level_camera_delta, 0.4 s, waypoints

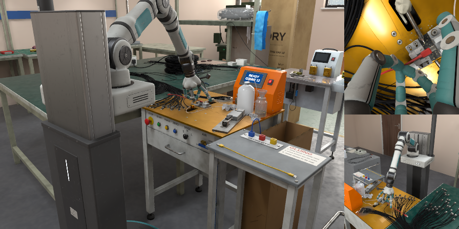R 127 471 1594, 22 96 15, -72 26 -64, 0, tips 0 -7 136, 89 -29 145, 5 7 135, -6 5 136, -90 -29 145. Base. Camera 1277, 0 33 94, 100 1 0

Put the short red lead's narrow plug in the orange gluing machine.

R496503496500500500501t500509492i501500500m495493494r506495494l499499500 B499500500
